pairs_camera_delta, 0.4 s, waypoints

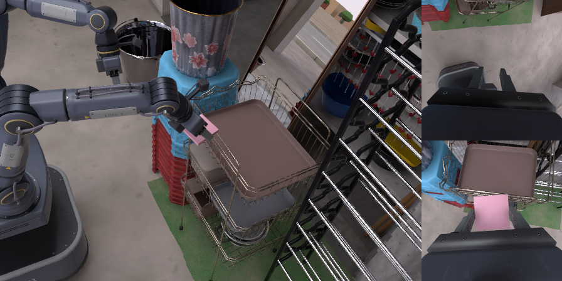R -33 -36 1124, 34 30 89, 66 60 -45, 75. L -285 -146 1244, 11 90 42, 26 38 -89, 36. Camera 1684, 10 -66 -74

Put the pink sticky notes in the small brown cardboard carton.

R: position x=-109 y=+124 z=+32 rotation rx=+9.7 ry=-5.6 rz=-16.6 grip=-10 | L: position x=+27 y=+140 z=+17 rotation rx=-23.8 ry=+16.7 rz=-3.7
